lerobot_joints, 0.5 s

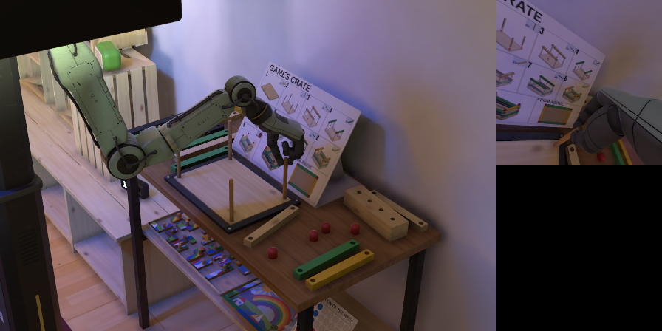R joints 14 11 106 -10 -80 15, 623 -154 145, 2 -1 -100, 86 -51 2, 0, tips 20 43 149, 23 69 151, 8 54 84, -13 50 75. Torso joints 745. Base. Camera -605 -1615 1289, 51 68 -52, 80 -60 0
{"j1.pos": 14.1, "j2.pos": 10.9, "j3.pos": 106.0, "j4.pos": -10.4, "j5.pos": -79.8, "j6.pos": 15.1, "grip.pos": 0, "thumb_x.pos": 19.7, "thumb_y.pos": 43.2, "thumb_z.pos": 148.6, "index_x.pos": 22.8, "index_y.pos": 68.7, "index_z.pos": 150.9, "middle_x.pos": 8.3, "middle_y.pos": 53.6, "middle_z.pos": 84.2, "ring_x.pos": -13.5, "ring_y.pos": 50.2, "ring_z.pos": 75.1, "t1.pos": 744.9, "forward.pos": 0.0, "left.pos": 0.0, "turn_left.pos": 0.0}

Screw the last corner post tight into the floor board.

{"j1.pos": 14.1, "j2.pos": 10.8, "j3.pos": 106.0, "j4.pos": -10.4, "j5.pos": -79.9, "j6.pos": 15.1, "grip.pos": 6, "thumb_x.pos": 20.4, "thumb_y.pos": 37.9, "thumb_z.pos": 148.7, "index_x.pos": 21.5, "index_y.pos": 73.4, "index_z.pos": 151.0, "middle_x.pos": 8.3, "middle_y.pos": 53.6, "middle_z.pos": 83.8, "ring_x.pos": -13.5, "ring_y.pos": 50.2, "ring_z.pos": 75.2, "t1.pos": 744.9, "forward.pos": -0.1, "left.pos": 0.0, "turn_left.pos": 0.0}
